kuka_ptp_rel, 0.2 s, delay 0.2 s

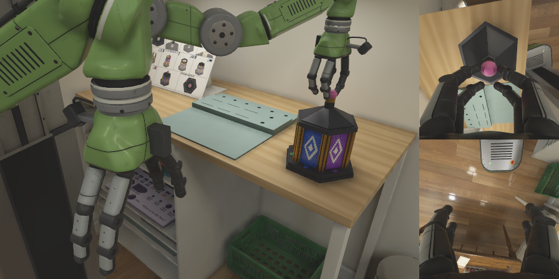R joints -11 -51 89 81 105 165 26, 362 -140 225, 0 0 -100, 0 100 0, 126, tips 18 -74 147, 18 74 147, -18 74 147, -18 -74 147. L joints 36 15 49 52 114 154 145, 487 492 222, 0 1 -100, -40 -91 0, 26, tips 18 20 148, 18 -22 148, -18 -16 147, -18 17 146. Torso joints 845. Base. Camera 586 -384 501, -40 79 -46, 89 45 1

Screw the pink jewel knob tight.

R: PTP_REL {A1 0.03, A2 -0.07, A3 -0.01, A4 0.09, A5 0.02, A6 -0.01, A7 -0.02}
L: PTP_REL {A1 0.00, A2 -0.10, A3 0.12, A4 0.02, A5 -0.05, A6 0.06, A7 -0.05}
L: GRIP(8.2)
L: SET_thumb({thumb_x 1.0, thumb_y -15.5, thumb_z -12.2})
L: SET_index({index_x 0.0, index_y 19.1, index_z -18.9})
L: SET_middle({middle_x 0.0, middle_y 18.5, middle_z -16.0})
L: SET_ring({ring_x 0.0, ring_y -19.3, ring_z -16.3})
